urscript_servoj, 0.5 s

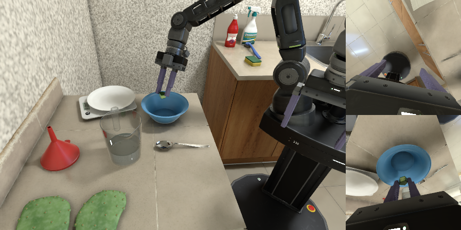R joints 86 0 25 106 27 51 89, 376 -555 112, 51 11 -85, -21 98 0, 28. L joints -62 24 -20 94 -7 77 45, 386 -66 203, 0 0 -100, 0 -100 0, 110. Torso joints 571. Camera 914 -93 537, -64 -48 -60, -63 78 4
servoj([1.4934, -0.0076, 0.4386, 1.8555, 0.4795, 0.8901, 1.5529]) # right
rq_move(190) # right
servoj([-1.0788, 0.4156, -0.3514, 1.6447, -0.1200, 1.3453, 0.7799]) # left
rq_move(0) # left
set_torso([0.571])

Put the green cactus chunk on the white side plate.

servoj([1.4718, 0.0602, 0.4374, 1.7776, 0.4327, 0.8399, 1.6693]) # right
rq_move(194) # right
servoj([-1.0791, 0.4166, -0.3512, 1.6438, -0.1198, 1.3455, 0.7804]) # left
